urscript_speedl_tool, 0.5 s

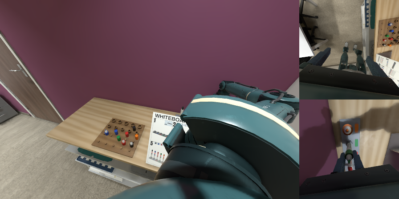R 460 492 528, 0 100 0, -11 0 -99, 24. L -372 187 26, 0 100 0, 61 0 79, 110. Base. Head -52 36. Camera 630, 0 59 81, 100 0 0

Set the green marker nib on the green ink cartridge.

speedl(in_tool([0.000, 0.001, 0.000, -0.01, -0.01, 0.62]), a=5) # right
rq_move(210) # right
speedl(in_tool([0.000, 0.000, 0.000, 0.00, 0.00, 0.00]), a=5) # left
rq_move(0) # left
set_base([0.000, 0.000, 0.000])
set_head([0.00, 0.00])
